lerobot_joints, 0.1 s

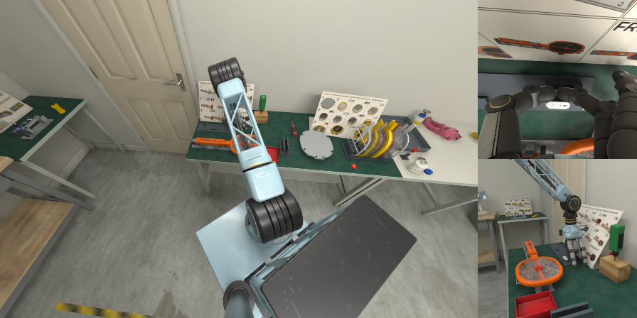R joints 14 64 -15 73 17 45 97, 809 -317 24, -1 -2 -100, -64 -77 2, 2, tips 0 -15 158, 30 101 173, 0 10 160, -30 107 171. Torso joints 571. Camera 0 163 912, 47 -32 -82, -55 -83 0
{"j1.pos": 13.7, "j2.pos": 63.6, "j3.pos": -15.2, "j4.pos": 73.5, "j5.pos": 17.4, "j6.pos": 45.2, "j7.pos": 96.6, "grip.pos": 1, "thumb_x.pos": 0.0, "thumb_y.pos": -15.2, "thumb_z.pos": 157.9, "index_x.pos": 30.3, "index_y.pos": 100.7, "index_z.pos": 173.2, "middle_x.pos": 0.0, "middle_y.pos": 9.8, "middle_z.pos": 160.1, "ring_x.pos": -30.3, "ring_y.pos": 107.0, "ring_z.pos": 170.7, "t1.pos": 571.4}

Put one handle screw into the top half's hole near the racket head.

{"j1.pos": 13.6, "j2.pos": 62.9, "j3.pos": -15.4, "j4.pos": 73.7, "j5.pos": 17.4, "j6.pos": 45.7, "j7.pos": 96.6, "grip.pos": 0, "thumb_x.pos": 0.0, "thumb_y.pos": -12.6, "thumb_z.pos": 156.6, "index_x.pos": 30.3, "index_y.pos": 100.6, "index_z.pos": 173.3, "middle_x.pos": 0.0, "middle_y.pos": 3.9, "middle_z.pos": 157.3, "ring_x.pos": -30.3, "ring_y.pos": 106.9, "ring_z.pos": 170.8, "t1.pos": 571.4}
